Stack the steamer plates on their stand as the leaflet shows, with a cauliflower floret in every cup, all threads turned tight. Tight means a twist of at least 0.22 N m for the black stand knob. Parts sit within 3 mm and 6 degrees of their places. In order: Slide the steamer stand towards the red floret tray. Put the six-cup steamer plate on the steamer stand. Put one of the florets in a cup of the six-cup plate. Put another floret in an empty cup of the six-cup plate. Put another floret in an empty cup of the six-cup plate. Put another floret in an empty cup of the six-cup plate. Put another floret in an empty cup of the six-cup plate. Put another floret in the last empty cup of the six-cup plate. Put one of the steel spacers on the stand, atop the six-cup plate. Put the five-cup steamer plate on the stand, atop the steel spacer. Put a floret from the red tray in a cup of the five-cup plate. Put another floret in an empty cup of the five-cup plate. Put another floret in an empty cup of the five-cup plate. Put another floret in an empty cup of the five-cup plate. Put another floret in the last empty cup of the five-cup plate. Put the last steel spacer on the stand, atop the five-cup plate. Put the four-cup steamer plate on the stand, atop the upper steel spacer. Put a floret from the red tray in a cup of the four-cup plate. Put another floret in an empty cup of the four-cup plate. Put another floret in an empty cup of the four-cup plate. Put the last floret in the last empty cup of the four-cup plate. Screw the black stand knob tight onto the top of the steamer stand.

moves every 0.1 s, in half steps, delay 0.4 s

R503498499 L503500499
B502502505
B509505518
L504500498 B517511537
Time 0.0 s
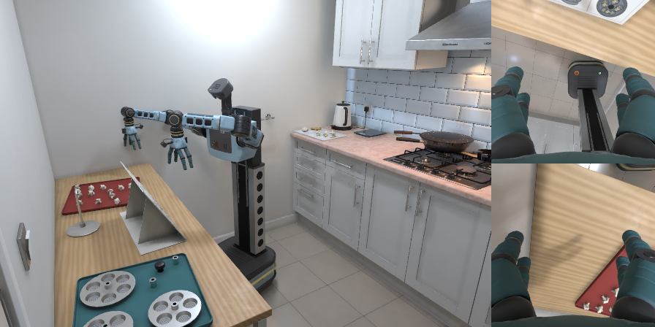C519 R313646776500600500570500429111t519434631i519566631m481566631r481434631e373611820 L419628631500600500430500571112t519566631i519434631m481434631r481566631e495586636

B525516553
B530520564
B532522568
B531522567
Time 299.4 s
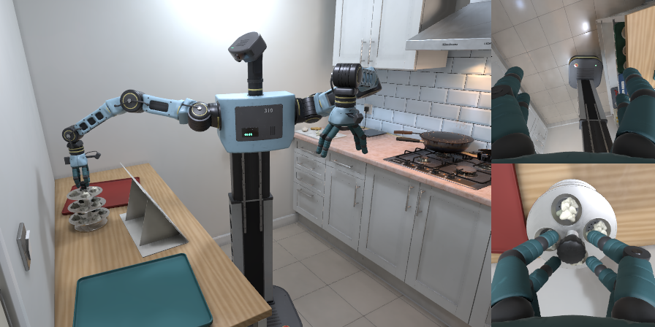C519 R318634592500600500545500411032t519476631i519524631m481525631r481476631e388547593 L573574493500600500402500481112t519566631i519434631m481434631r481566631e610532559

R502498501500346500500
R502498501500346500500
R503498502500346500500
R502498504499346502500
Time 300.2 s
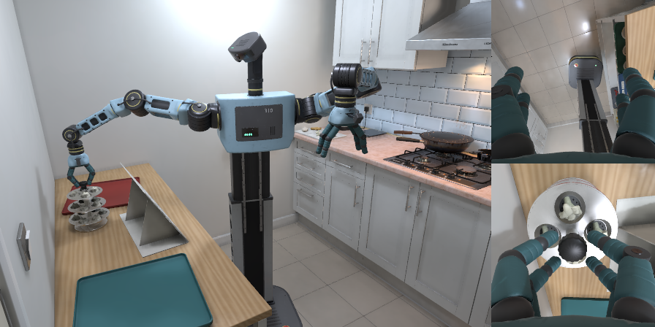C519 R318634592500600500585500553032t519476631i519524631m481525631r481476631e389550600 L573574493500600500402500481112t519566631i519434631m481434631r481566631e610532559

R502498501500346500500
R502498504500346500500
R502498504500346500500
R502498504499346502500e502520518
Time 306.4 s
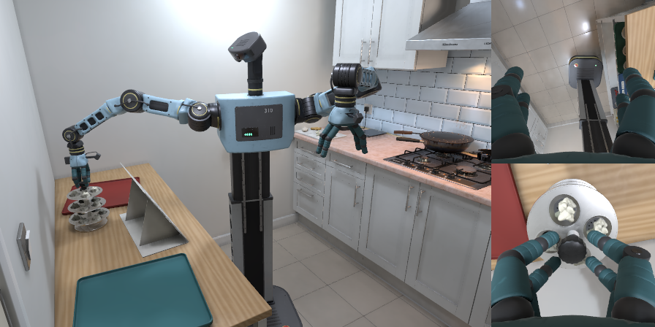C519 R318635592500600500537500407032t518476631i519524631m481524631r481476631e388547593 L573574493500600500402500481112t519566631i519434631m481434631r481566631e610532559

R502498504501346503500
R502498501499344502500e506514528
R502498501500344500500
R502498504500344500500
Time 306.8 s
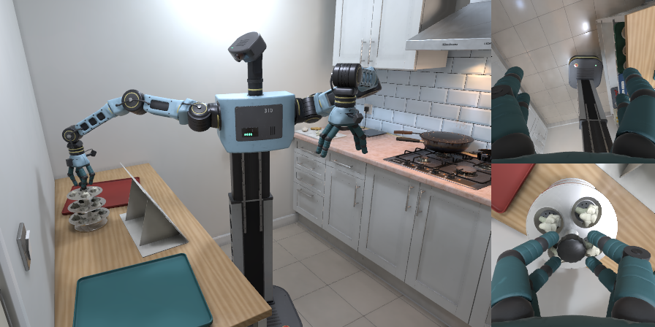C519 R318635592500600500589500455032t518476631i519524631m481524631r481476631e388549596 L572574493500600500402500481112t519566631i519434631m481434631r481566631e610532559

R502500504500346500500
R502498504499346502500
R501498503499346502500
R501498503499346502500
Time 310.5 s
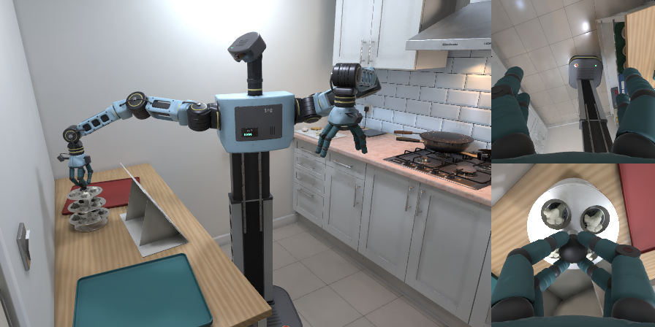C519 R318635593500600500520500598008t519488629i519512630m481513630r481488630e389553604 L572574493500600500402500481112t519566631i519434631m481434631r481566631e610532559

R504498501500656500500
R504498501500656500500
R504498501500656500500
R504498501500656500500e496494481
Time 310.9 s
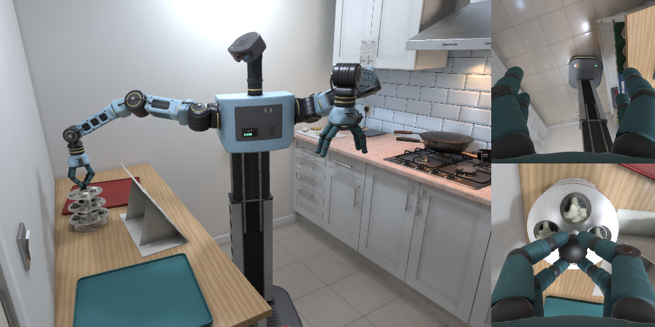C519 R318635593500600500580500560008t519488629i519512630m481512629r481488630e389551601 L572574493500600500402500481112t519566631i519434631m481434631r481566631e610532559

R504498501501656498500
R504498501498656499500
R503498502498656499500
R503498502498656499500
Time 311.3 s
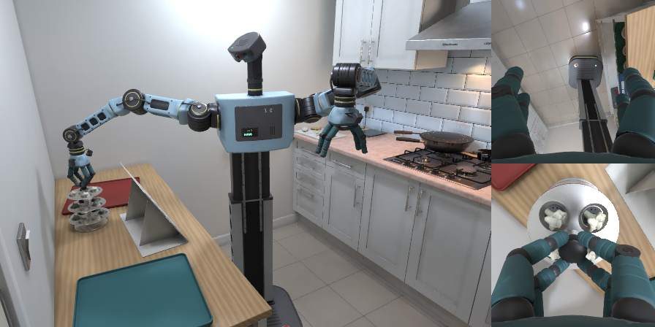C519 R318635593499600500596501471008t519488629i519512629m481512629r481488630e389549598 L572574493500600500402500481112t519566631i519434631m481434631r481566631e610532559

R503498502500656500500
R504498501500654500500
R504498501500654500500
R504498501498654499500t499506498i501486494m501488495r501514494
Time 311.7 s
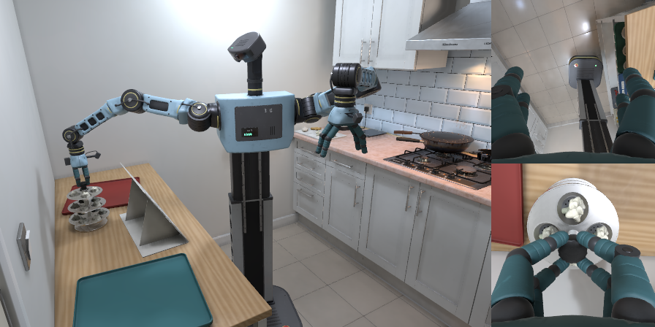C519 R318635593499600500542500409008t519488629i519512629m481512629r481488630e388548595 L572574493500600500402500481112t519566631i519434631m481434631r481566631e610532559

R503498502498638499500t500503499i501493498m501494498r501507498
R503498502498612499500t500499500i500501500m500501500r500499500
R504498501500574500500t500498500i500502500m500502500r500497500
Rt500496500i500504500m500504500r500496500
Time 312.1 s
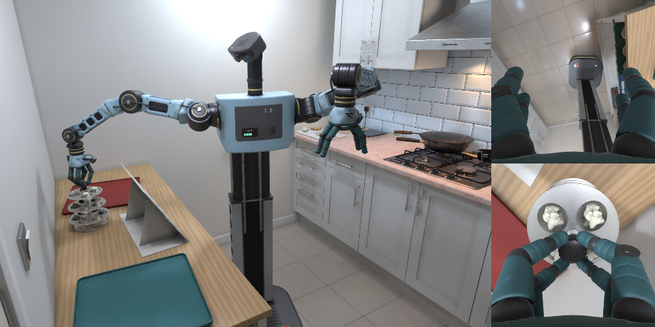C519 R318635593499600500462500408008t519488629i519512629m481512629r481488630e388547590 L572574493500600500402500481112t519566631i519434631m481434631r481566631e610532559

R504500501500502500500t500491501i500508500m500508500r500491500
R503498502498472499500t500490502i500511501m500510501r500489501
R503498502498434499500t500494502m500510501r500490501e501504520
R502498504500398500500i500505501m500505501r500496501
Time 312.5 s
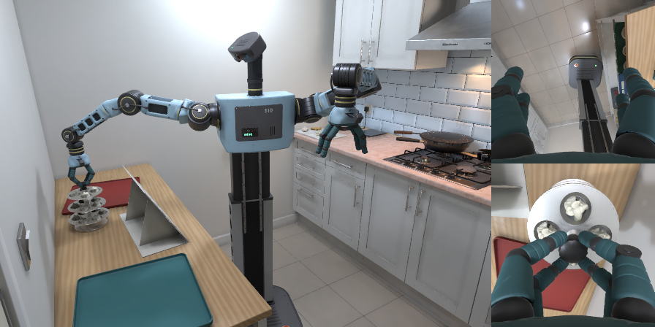C519 R318635593500600500417500444012t519486629i519514630m481514630r481486630e387547587 L573574493500600500402500481112t519566631i519434631m481434631r481566631e610532559

R501498503499370502500i500501500m500501500
R501498503499354502500t499500500m500499500r500501500
R501498503500348500500
R503498502500346500500t500499500
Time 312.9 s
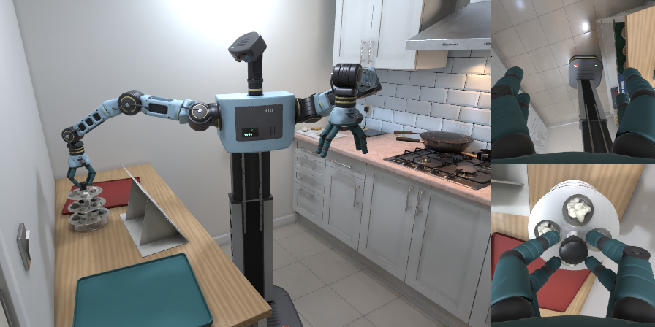C519 R318635592500600500427500431031t519477631i519524631m481524631r481476631e387547587 L573574493500600500402500481112t519566631i519434631m481434631r481566631e610532559

R503498502500346500500
R503498502500346500500
R501498503499346502500
R501498503499346502500
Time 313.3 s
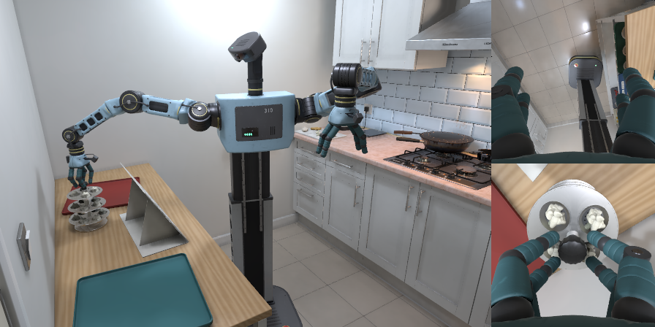C519 R318635593500600500495500400031t518477631i519524631m481524631r481476631e388547592 L573574493500600500402500481112t519566631i519434631m481434631r481566631e610532559

R501498503499344502500
R503498502500344500500
R502498504502344501500
R503498502502346501500e502514525
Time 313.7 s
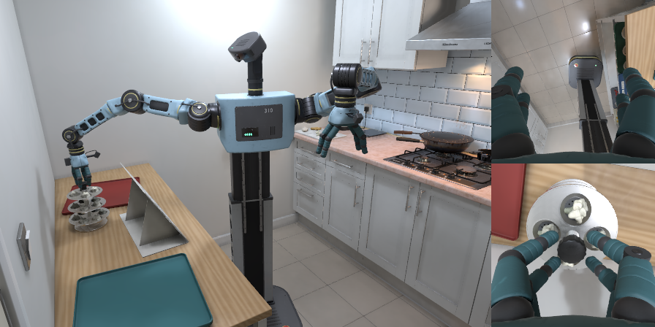C519 R318635592500600500570500429032t519476631i519524631m481524631r481476631e388548595 L573574493500600500402500481112t519566631i519434631m481434631r481566631e610532559

R502498501499346502500
R502498504499346502500
R501500503499346502500
R502500504500346500500
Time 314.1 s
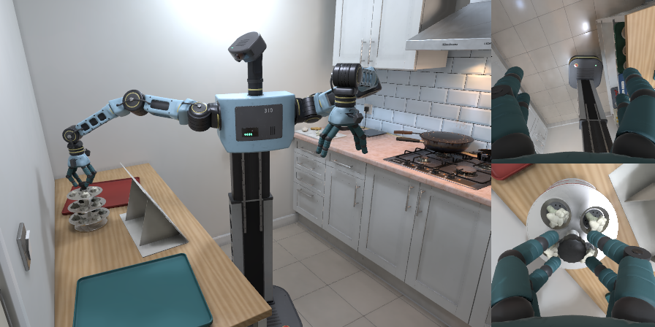C519 R318635593500600500600500504032t519476631i519524631m481524631r481476631e388550598 L573574493500600500402500481112t519566631i519434631m481434631r481566631e610532559

R502498501500346500500
R503498502500344500500
R502498501499344502500
R502498504499344502500
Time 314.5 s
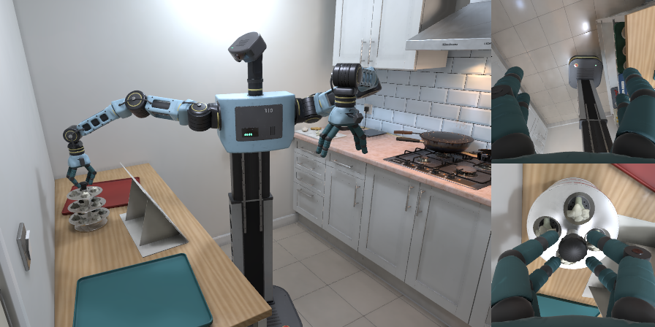C519 R318635593500600500564500576032t519476631i519524631m481524631r481476631e389552602 L573574493500600500402500481112t519566631i519434631m481434631r481566631e610532559

R502498504500346500500
R502498504500346500500
R502498501500346500500
R502500501500346500500t500502500m500499500r500501500
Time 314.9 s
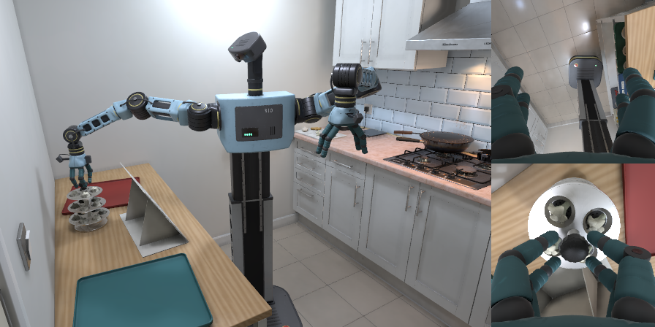C519 R318635592500600500487500599032t519476631i519524631m481524631r481476631e389554604 L572574493500600500402500481112t519566631i519434631m481434631r481566631e610532559

R501500503500362500500t500512500i500489500m500488500r500512500
R502498504500388500500
R502498504500426500500t500506500i500490500r500507500
R503498502500458500500t500503500i500496500m500501500r500505500
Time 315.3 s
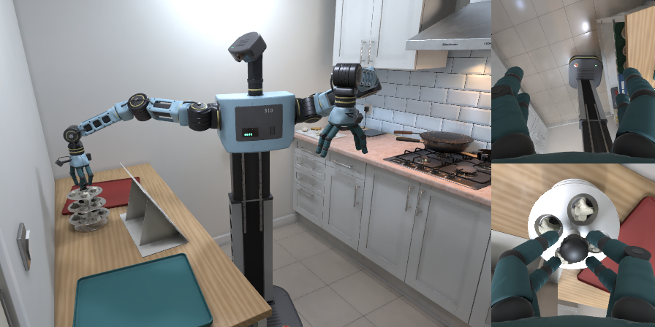C519 R318635592500600500418500557032t519476631i519524631m481524631r481476631e390556606 L573574493500600500402500481112t519566631i519434631m481434631r481566631e610532559

Rt500503499i500496499m500495498r500505498
Rt500509496i500489495m500488495r500512495
Rt500509496i500486494m500485494r500514494
hold
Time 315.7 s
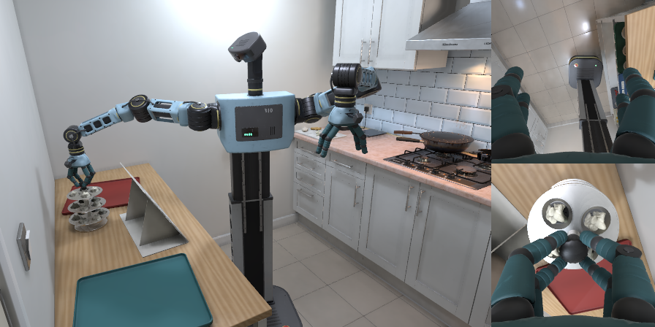C519 R318635593500600500400500503013t519486631i519515631m481515631r481484631e390557607 L572574493500600500402500481112t519566631i519434631m481434631r481566631e610532559

Ri500488495r500512495
Rt499507497i500488495m500486494r500513495e503512507
Rt499508497i500486494m500484494r500514494e504524512
Rt499510496i500484493m500482492r500516493e506540520
Ri500483492r500517492e507546519 Le499498502
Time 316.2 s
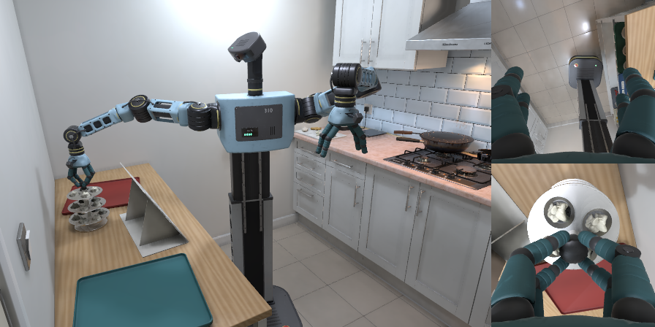C519 R318635593500600500400500498008t519489630i519513630m481514631r481487630e390557607 L572574493500600500402500481112t519566631i519434631m481434631r481566631e610532559

Re506542513
hold
hold
hold
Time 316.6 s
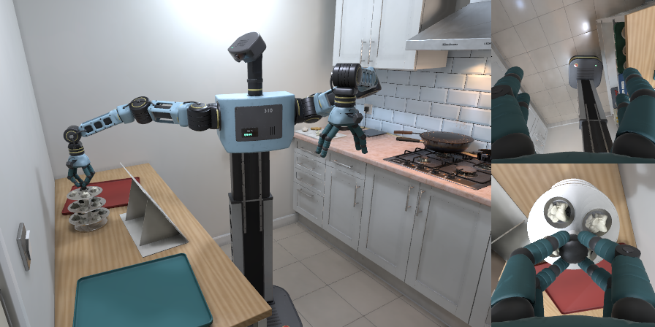C519 R318635593500600500400500498008t519489630i519513630m481514631r481488630e391560609 L572574493500600500402500481112t519566631i519434631m481434631r481566631e610532559

hold
hold
R503496502499502502500t499512495i500480490m500478489r500520490
R503496502500508500500t499520489i500469481m500467480r500531481
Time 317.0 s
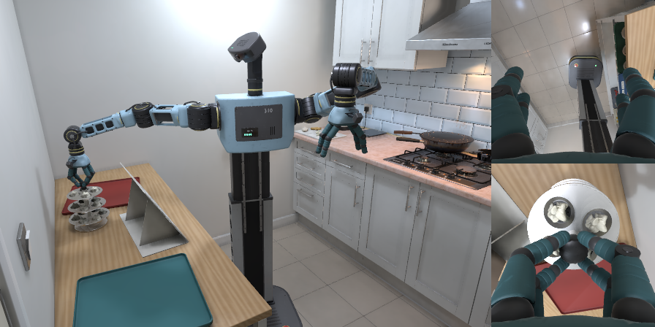C519 R318635593500600500400500498007t519489630i519513630m481513631r481488630e391565611 L572573493500600500402500481112t519566631i519434631m481434631r481566631e610531559

R503496502500524500500t499522488i500467478m500465477r500533478
R503496502500546500500t499517491i500474485m500472484r500526484
R503496502498580499500t499515492i500476486m500474485r500525485
R503496502497614501500t499513493i500478487m500475486r500524486
R503496502499638502500e498502499
